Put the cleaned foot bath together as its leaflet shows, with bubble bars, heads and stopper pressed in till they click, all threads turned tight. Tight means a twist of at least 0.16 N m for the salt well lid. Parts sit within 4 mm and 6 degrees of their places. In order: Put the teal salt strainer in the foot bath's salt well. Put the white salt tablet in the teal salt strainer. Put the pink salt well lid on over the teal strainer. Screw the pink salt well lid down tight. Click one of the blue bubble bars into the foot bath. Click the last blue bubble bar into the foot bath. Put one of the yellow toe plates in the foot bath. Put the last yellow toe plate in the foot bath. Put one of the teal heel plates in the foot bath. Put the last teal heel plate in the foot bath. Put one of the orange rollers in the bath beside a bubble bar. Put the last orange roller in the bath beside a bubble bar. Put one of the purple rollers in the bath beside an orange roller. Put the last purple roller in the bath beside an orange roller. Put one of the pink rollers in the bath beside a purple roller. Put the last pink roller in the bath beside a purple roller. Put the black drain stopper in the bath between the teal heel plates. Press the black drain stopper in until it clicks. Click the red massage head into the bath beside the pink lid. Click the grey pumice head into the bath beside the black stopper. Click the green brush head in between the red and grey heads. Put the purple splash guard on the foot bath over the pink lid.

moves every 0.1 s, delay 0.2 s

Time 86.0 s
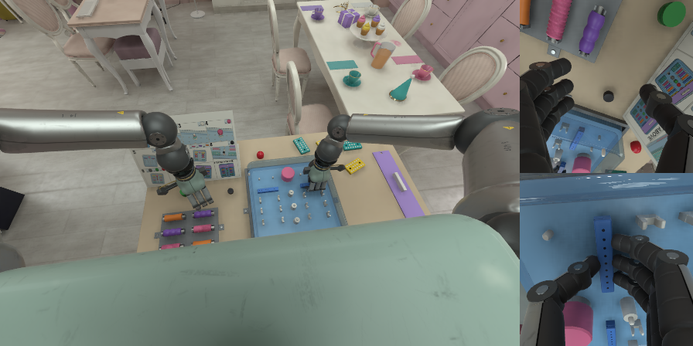C562 R556682335500600496514496401010t500485644i523513646m500513647r477512647e612573310 L447656316500600500454500589070t500545645i523457646m500457647r477457647e383555297

R500508499
R500509499
R500510499t500527485i500486494m500484493
R500510499
R500509498
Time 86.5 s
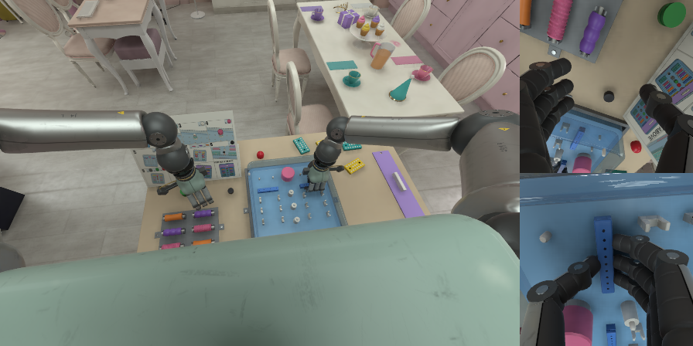C562 R556683336500600496514496401010t500486644i523513646m500513647r477513646e612574311 L447656316500600500454500589070t500545645i523457646m500457647r477457647e384555298

R500505498
R500501498 L500499500
R500499498
R500497498
R500497498
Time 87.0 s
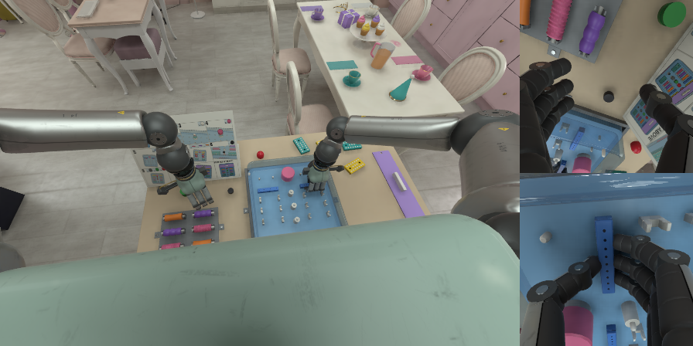C562 R556683336500600496514496401010t500486644i523514646m500513646r477513646e612573311 L447656316500600500454500589070t500545645i523457646m500457647r477457647e383555297

hold
hold
Rt500514494i500492497m500491497r500492497
Rt500501500i500500501m500499500r500499500
Rt500499500i500501500m500501500r500501500
hold
